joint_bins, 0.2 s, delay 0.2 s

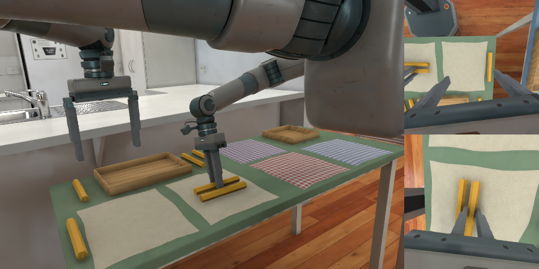R joints 76 10 -103 95 89 -74 4, 460 53 23, -25 4 -97, 96 -15 -26, 24. L joints 111 71 -114 125 94 -83 53, 464 388 226, 0 0 -100, 0 100 0, 128. Torso joints 681. Base. Camera -165 616 413, 75 -61 -25, -64 -77 -5

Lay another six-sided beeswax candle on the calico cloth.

127 128 128 128 127 128 128 37 128 128 128 128 128 128 128 255 128 128 128 128
